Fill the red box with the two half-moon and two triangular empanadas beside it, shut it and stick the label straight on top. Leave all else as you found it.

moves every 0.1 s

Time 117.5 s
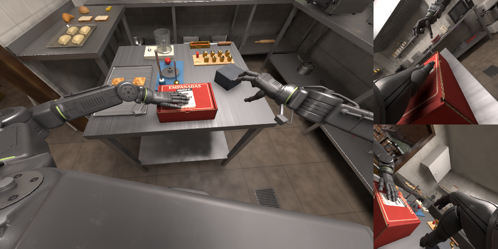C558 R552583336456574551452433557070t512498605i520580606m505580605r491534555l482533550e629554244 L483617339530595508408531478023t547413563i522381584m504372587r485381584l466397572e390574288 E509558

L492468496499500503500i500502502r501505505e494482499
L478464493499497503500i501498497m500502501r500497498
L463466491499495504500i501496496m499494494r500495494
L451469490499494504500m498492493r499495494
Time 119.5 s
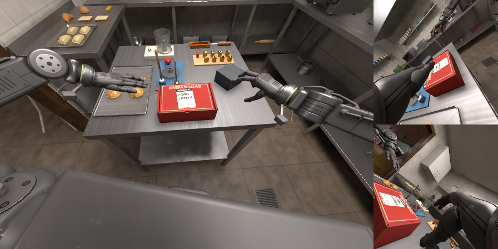C558 R552583336456574551452433557070t512498605i520580606m505580605r491534555l482533550e629554244 L445590332517598508410519461024t547413563i523379581m504373588r485379582l466397572e375552260 E509558

hold
hold
hold
hold
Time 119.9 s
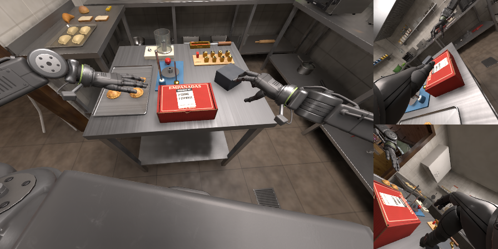C558 R552583336456574551452433557070t512498605i520580606m505580605r491534555l482533550e629554244 L445590332517598508410519461024t547413563i523379581m504373588r485379582l466397572e375552260 E509558

done
